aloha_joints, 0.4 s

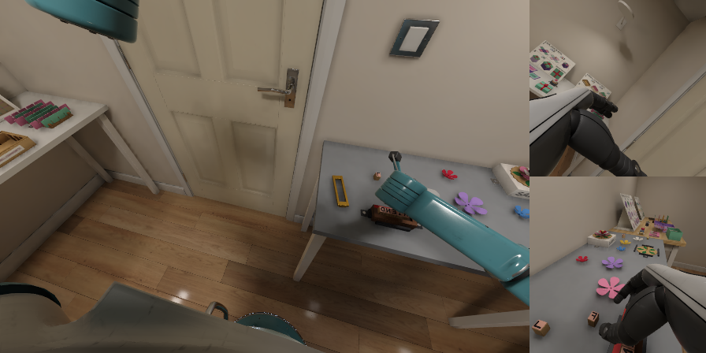R joints 55 38 -67 101 9 -106 152, 559 -292 87, 59 -1 -81, -2 -100 0, 23, tips 15 21 124, 15 73 125, 6 44 74. L joints -4 147 32 134 -115 106 28, 451 368 542, 93 35 -10, 35 -94 0, 96, tips 15 12 123, 21 -106 124, 4 -106 125. Torso joints 311. Base. Camera 141 20 562, 62 17 -77, 26 -96 0
[-0.062, 2.560, 0.556, 2.342, -2.007, 1.842, 0.489, 1.00, 0.015, 0.012, 0.123, 0.021, -0.106, 0.124, 0.004, -0.106, 0.125, 0.955, 0.655, -1.162, 1.765, 0.161, -1.846, 2.659, 0.24, 0.015, 0.021, 0.124, 0.015, 0.073, 0.125, 0.006, 0.044, 0.074, 0.311, 0.000, 0.000, 0.000]

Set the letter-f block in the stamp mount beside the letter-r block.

[-0.063, 2.560, 0.556, 2.343, -2.008, 1.842, 0.490, 1.00, 0.015, 0.012, 0.123, 0.021, -0.106, 0.124, 0.004, -0.106, 0.125, 0.922, 0.631, -1.169, 1.713, 0.128, -1.819, 2.695, 0.24, 0.015, 0.021, 0.124, 0.015, 0.073, 0.125, 0.006, 0.044, 0.074, 0.311, 0.000, 0.000, 0.000]
